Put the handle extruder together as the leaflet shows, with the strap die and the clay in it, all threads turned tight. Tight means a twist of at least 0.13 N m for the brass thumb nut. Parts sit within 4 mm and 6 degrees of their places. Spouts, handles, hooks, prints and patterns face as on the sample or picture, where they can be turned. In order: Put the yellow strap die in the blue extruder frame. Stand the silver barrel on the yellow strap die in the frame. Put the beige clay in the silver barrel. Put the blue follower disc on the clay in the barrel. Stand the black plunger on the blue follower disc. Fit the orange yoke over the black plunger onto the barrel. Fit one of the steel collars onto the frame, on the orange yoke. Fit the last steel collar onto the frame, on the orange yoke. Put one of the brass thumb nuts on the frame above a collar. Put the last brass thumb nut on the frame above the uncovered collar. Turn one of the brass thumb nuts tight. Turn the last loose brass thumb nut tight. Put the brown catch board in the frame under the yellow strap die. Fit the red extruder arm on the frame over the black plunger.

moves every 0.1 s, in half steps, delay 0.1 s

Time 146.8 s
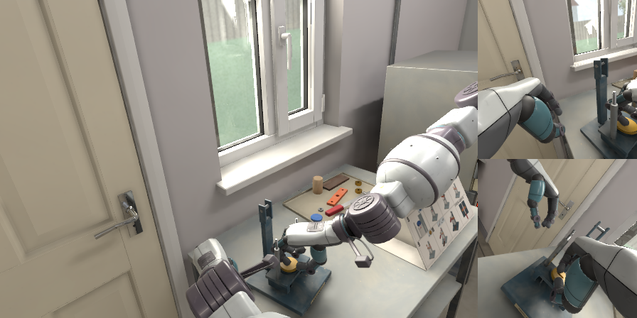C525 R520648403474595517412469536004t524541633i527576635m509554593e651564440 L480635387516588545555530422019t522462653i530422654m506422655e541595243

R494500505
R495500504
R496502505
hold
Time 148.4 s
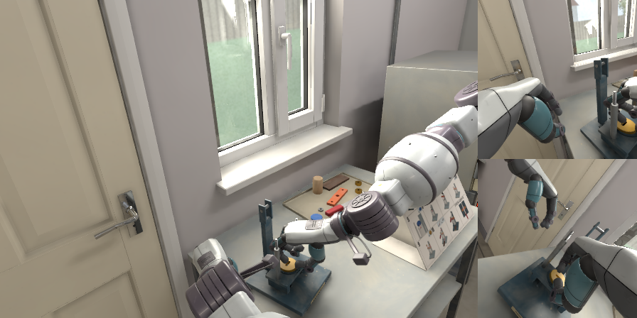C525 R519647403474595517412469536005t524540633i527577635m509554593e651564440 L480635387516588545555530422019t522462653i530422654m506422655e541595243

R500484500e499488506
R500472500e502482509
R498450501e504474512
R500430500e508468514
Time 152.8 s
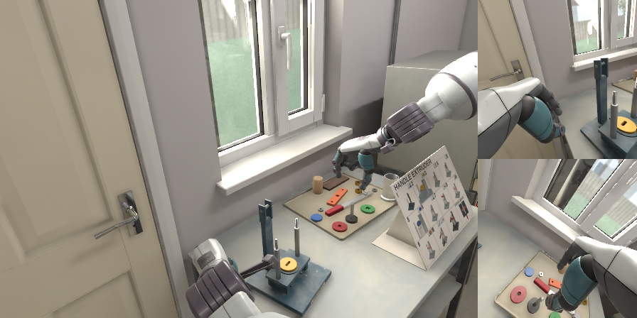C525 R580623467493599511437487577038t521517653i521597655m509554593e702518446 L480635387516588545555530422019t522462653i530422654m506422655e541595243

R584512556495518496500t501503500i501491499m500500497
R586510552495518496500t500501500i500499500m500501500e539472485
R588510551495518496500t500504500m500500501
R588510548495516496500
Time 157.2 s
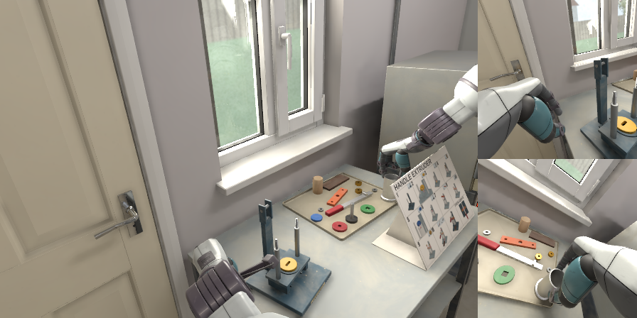C525 R622641490500600503462497592024t521526653i522588655m509554586e713508442 L480635387516588545555530422019t522462653i530422654m506422655e541596243

hold
R502498499m500500496
R499488498
R496476495500498500500
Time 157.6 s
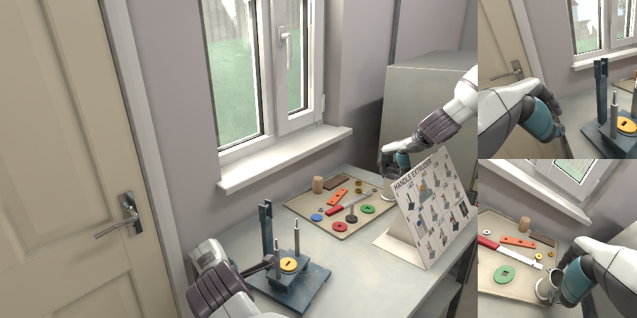C525 R622640490500600503462497592024t521526653i522588655m509554581e714508441 L480635387516588545555530422019t522462653i530422654m506422655e541596243

R482460486500492500500m500501498
R465450471500486500500
R443450453500476500500
R429456441500468500500m500501499
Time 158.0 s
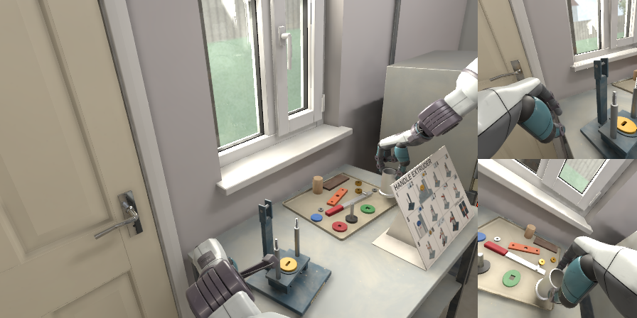C525 R612630482499600503449497586025t521526653i522588655m509555579e716505440 L480635387516588545555530422019t522462653i530422654m506422655e541596243

R421460437498466501500e497508502
R420462436498466501500
R420460436498464501500
R421462434498464501500
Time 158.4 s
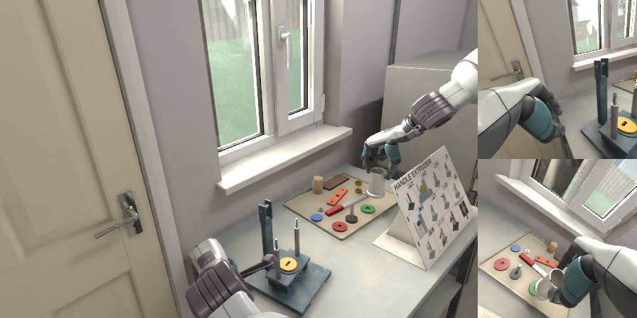C525 R598623470499600502431498572025t521526653i522588655m509555579e714507441 L480635387516588545555530422019t522462653i530422654m506422655e541595243

R421460437498466501500
R423460436500466500500
R423460436500466500500
R423460436498464501500
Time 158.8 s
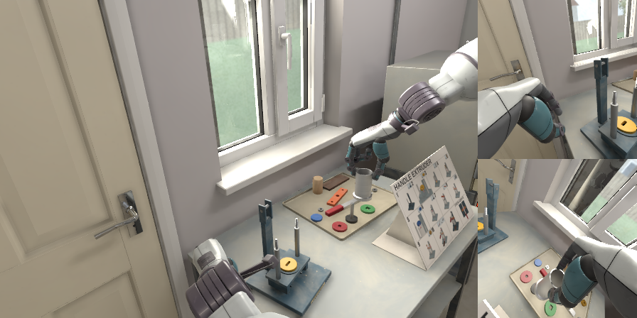C525 R581615456499600502415498552025t521526653i522588655m509555579e708511444 L480635387516588545555530422019t522462653i530422654m506422655e541595243

R421460437498464501500
R421460437498466501500
R421460437498466501500
R421460437498466501500
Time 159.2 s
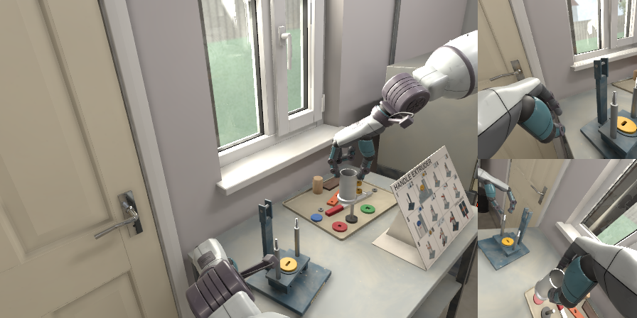C525 R564606442498600501404498528025t521526653i522588655m509555579e700518447 L480635387516588545555530422019t522462653i530422654m506422655e541595243

R421460434500466500500
R421462434500466500500e431540513
R421460437498466501500
R421460437498466501500
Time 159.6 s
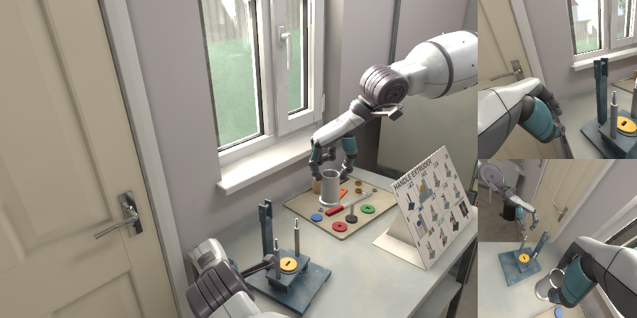C525 R547598429498600500400498503025t521526653i522588655m509555579e685527450 L480635387516588545555530422019t522462653i530422654m506422655e541595243

R423462436500464500500
R423462436500464500500
R423466436498466501500
R424478437498470501500e404530493
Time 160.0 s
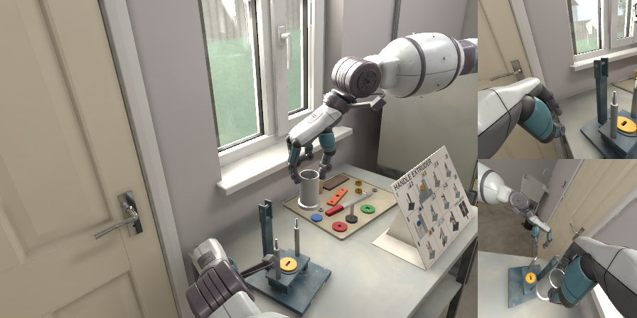C525 R528590413499600499404498473025t521526653i522588655m509555579e666536450 L480635387516588545555530422019t522462653i530422654m506422655e541595243

R434506447500478500500e417526491
R450534458500486500500e436528489
R469558473500492500500t503518496e463530491
R486564488e484526492
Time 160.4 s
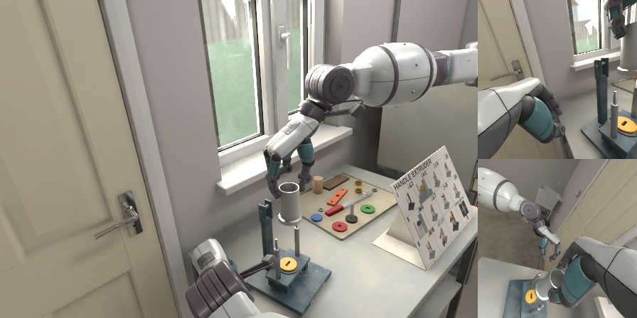C525 R518598405500600499407499464025t522526653i522588655m509555579e652542448 L480635387517588545555529422019t522462653i530422654m506422655e541595243

R498564497e498522494
R502562499e502520496
R503564500e502522496
R500562500e501520494
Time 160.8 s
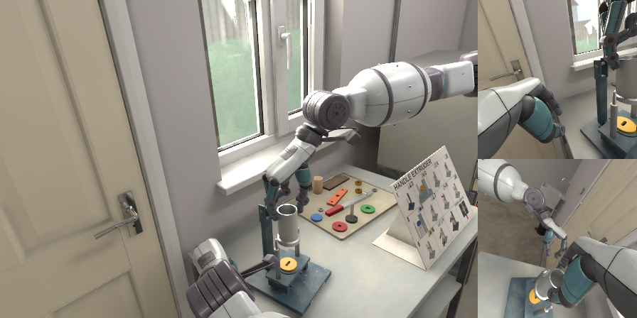C525 R518611405499600499407499464025t522526653i522588655m509555579e651547447 L480635387517588545555529422019t522462653i530422654m506422655e541596243

R500560500
R502558499
R501546502
R500526500
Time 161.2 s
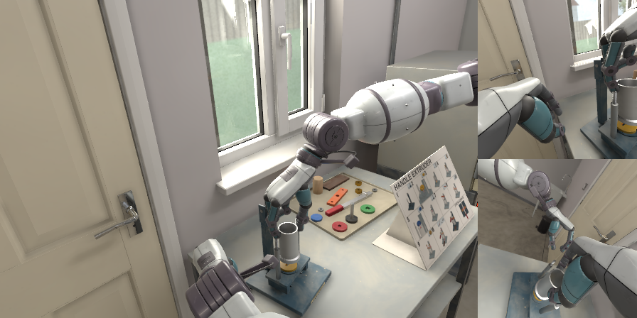C525 R518623405499600499407499464025t522526653i522588655m509555579e651551445 L480635387516588545555530422019t522462653i530422654m506422655e541595243

R500512500
hold
R500500500
hold
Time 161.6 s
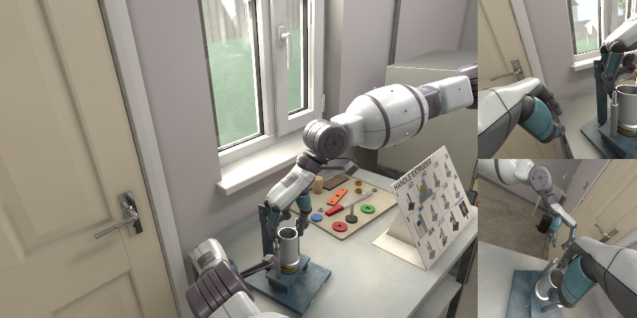C525 R518625405499600499407499464025t522526653i522588655m509555579e651552445 L480635387516588545555530422019t522462653i530422654m506422655e541595243

hold
hold
hold
hold
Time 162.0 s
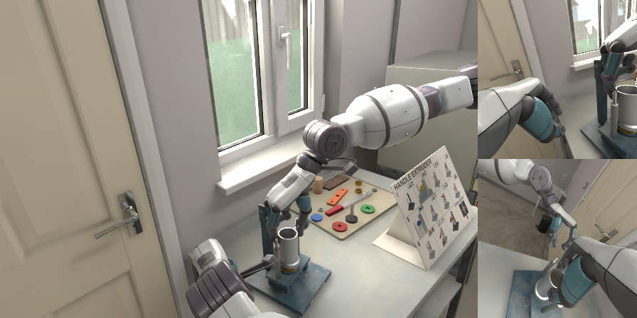C525 R518625405499600499407499464025t522526653i522588655m509555579e651552445 L480635387516588545555530422019t522462653i530422654m506422655e541595243

R500502500
R498508501501500502500
R497512500
R497514500
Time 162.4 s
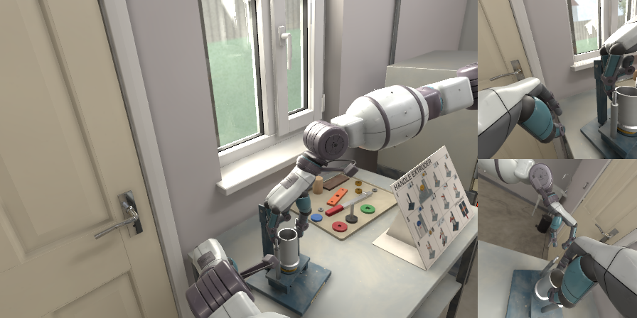C525 R518627405498600499407498464025t522526653i522588655m509555579e651552445 L480635387516588545555530422019t522462653i530422654m506422655e541595243

R497512500500502500500
R500510500
hold
hold
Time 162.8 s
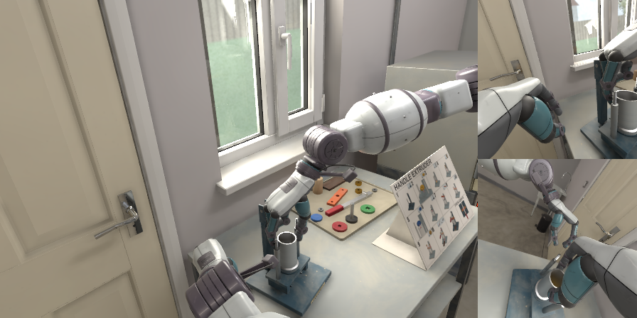C525 R518628405498600499406498465025t522526653i522588655m509555579e650553444 L480635387516588545555530422019t522462653i530422654m506422655e541595243

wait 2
R500502500t501509499i501491499
Rt500501500i500499500
Rt500499500i500501500
hold
Rt500499500
Ri500501500
Rt500497500i499503500
